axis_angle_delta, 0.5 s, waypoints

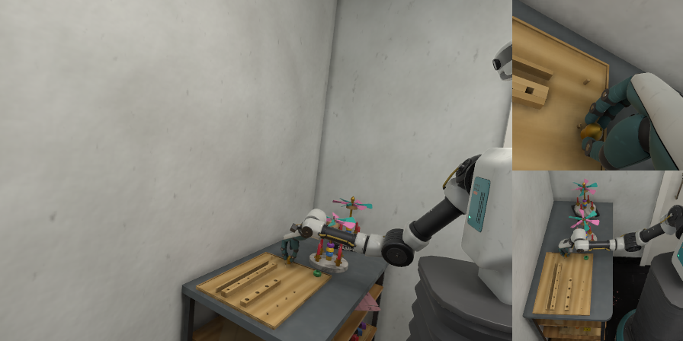R 553 -463 38, 0 0 -100, 85 -52 0, 15, tips 15 31 124, 24 59 125, 6 62 125, -9 41 58, -21 41 52. Base. Camera 319 748 545, 32 -94 -12, -94 -34 9

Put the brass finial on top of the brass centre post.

position: -1.2 -1.0 9.2; rotation: 0.01 0.00 -1.00 11.7; gripper: 0.0; thumb: 0.1 1.0 -0.2; index: -0.1 -0.5 -0.2; middle: 0.0 -0.4 -0.2; ring: -0.1 0.1 -0.1; little: 0.0 0.1 -0.1
